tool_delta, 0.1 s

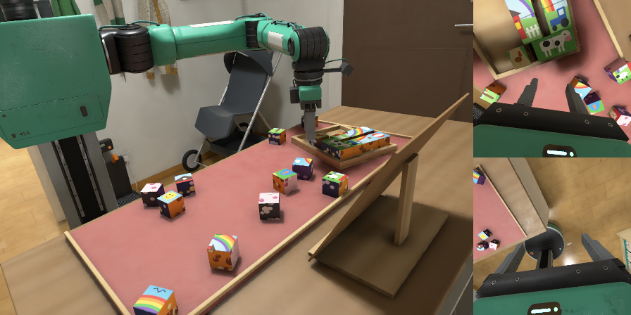R -500 55 373, 0 100 0, -89 0 -46, 110. L 155 287 768, 0 100 1, -12 1 -99, 54. Base. Camera 385, -4 41 91, 99 11 0

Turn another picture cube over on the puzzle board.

R500500500500500500500 L472565498500501551500 B500500500
